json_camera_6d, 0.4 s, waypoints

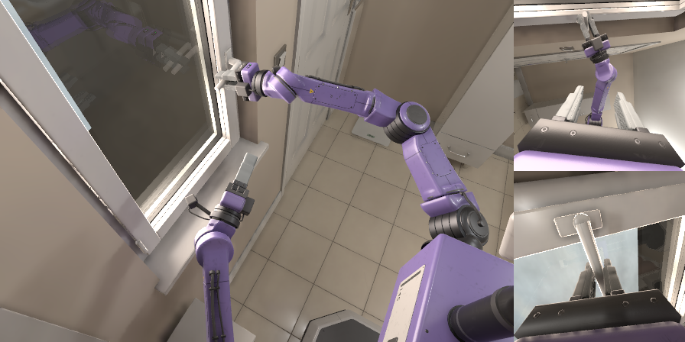R -99 -265 908, -84 -22 50, 24 67 70, 19. L -21 -16 752, 35 -87 36, 18 -31 -93, 57. Camera 1901, -1 -57 -82
{"right": {"position": [-0.099, -0.265, 0.908], "rotation": [0.485, -0.713, 0.506, 0.245, 0.667, 0.704], "gripper": 0.019}, "left": {"position": [-0.021, -0.016, 0.752], "rotation": [-0.919, -0.390, -0.052, 0.184, -0.310, -0.933], "gripper": 0.057}}

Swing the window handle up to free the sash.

{"right": {"position": [-0.055, -0.241, 0.882], "rotation": [0.599, -0.630, 0.495, 0.188, 0.711, 0.678], "gripper": 0.000}, "left": {"position": [-0.022, -0.016, 0.753], "rotation": [-0.920, -0.389, -0.052, 0.184, -0.311, -0.933], "gripper": 0.057}}
